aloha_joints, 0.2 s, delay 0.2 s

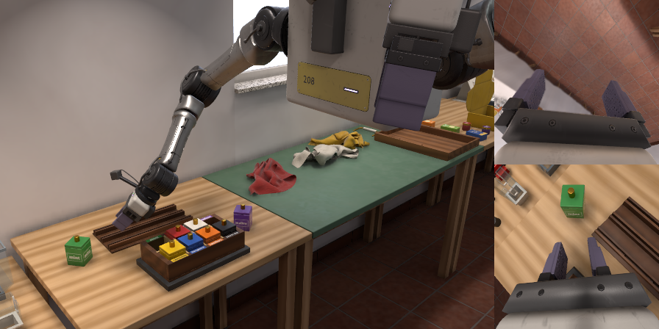R joints 7 62 -55 97 -7 -52 -75, 397 -489 133, 58 -38 -72, -55 -84 0, 36. L joints -9 119 19 113 -65 77 -22, 428 420 670, 19 -2 -98, -77 -62 -13, 94. Torso joints 582. Camera 797 691 785, -54 -76 -37, -81 58 0
[-0.154, 2.070, 0.337, 1.968, -1.130, 1.343, -0.381, 1.00, 0.125, 1.086, -0.962, 1.687, -0.129, -0.906, -1.303, 0.38, 0.582]

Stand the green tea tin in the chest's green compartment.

[-0.154, 2.070, 0.336, 1.968, -1.129, 1.343, -0.381, 1.00, 0.327, 1.051, -1.030, 1.377, 0.012, -0.549, -1.561, 0.38, 0.582]
